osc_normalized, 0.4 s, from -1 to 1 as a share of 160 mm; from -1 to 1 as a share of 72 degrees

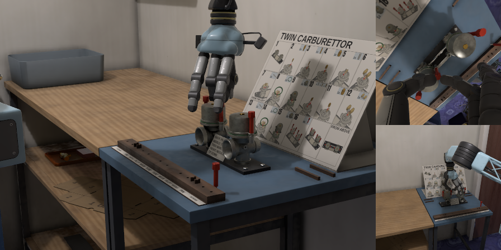R 762 131 933, -11 -6 -99, -87 -48 12, 7, tips 0 -16 159, 30 99 175, 0 14 161, -30 97 176. Base. Camera -172 -953 1232, 59 77 -24, 79 -62 -3

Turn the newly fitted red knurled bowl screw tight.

[0.003, 0.000, 0.045, 0.000, 0.000, 0.008, 0.88, 0.000, -0.109, 0.073, 0.000, 0.000, 0.000, 0.000, 0.181, 0.125, 0.000, 0.000, 0.000, 0.000, 0.000, 0.000]
